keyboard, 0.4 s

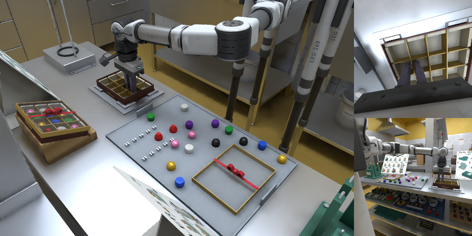R -165 568 865, 0 100 0, -71 0 70, 14. Camera 604, 0 63 77, 100 -1 0

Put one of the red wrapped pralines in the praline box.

> d13 r38 s17 q4 z23
